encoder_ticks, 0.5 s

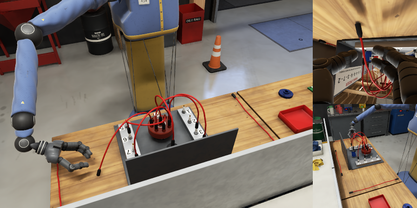R joints 80 57 -118 55 -10 66 -36, 885 -569 103, 24 83 -51, -96 29 1, 30, tips 0 -27 176, 15 26 178, -15 26 178. Torso joints 838. Base. Camera 1593 -407 1003, -72 20 -67, 30 95 -4
2957,2702,705,2673,1935,2799,1643,30,0,-27,176,15,26,178,-15,26,178,838,0,0,2048

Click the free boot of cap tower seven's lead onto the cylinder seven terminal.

2908,2608,684,2502,1964,2919,1613,30,0,-26,176,15,27,178,-15,26,178,838,0,0,2048
